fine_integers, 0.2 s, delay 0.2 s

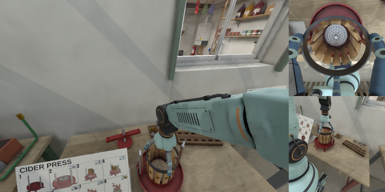R 325 55 209, 1 0 -100, -49 -87 0, 142, tips 0 -86 144, 73 41 145, -71 40 146. Base. Camera 65 193 693, 85 -16 -50, -18 -98 0
32539,5525,20860,30369,-8000,212,14210,0,-8560,14395,7334,4148,14493,-7087,3967,14618,0,0,0

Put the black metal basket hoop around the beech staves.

32466,5647,20253,30371,-8009,226,13656,0,-7400,14739,5374,3221,15090,-5167,2977,15178,-6,19,0
